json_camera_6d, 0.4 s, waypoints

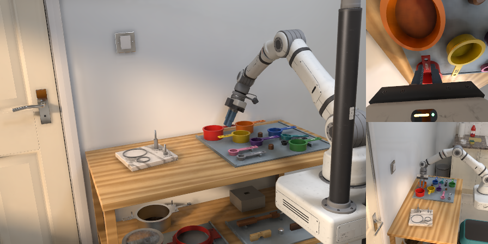R 208 7 1776, -36 93 11, 34 24 -91, 19. Base. Camera 571, -6 -96 -27
{"arm": {"position": [0.208, 0.007, 1.776], "rotation": [0.869, 0.295, 0.398, 0.337, 0.239, -0.911], "gripper": 0.019}, "base": [0.000, 0.000, 0.000]}

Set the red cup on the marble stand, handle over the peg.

{"arm": {"position": [0.205, -0.010, 1.770], "rotation": [0.869, 0.294, 0.399, 0.336, 0.241, -0.910], "gripper": 0.011}, "base": [0.000, 0.000, 0.000]}
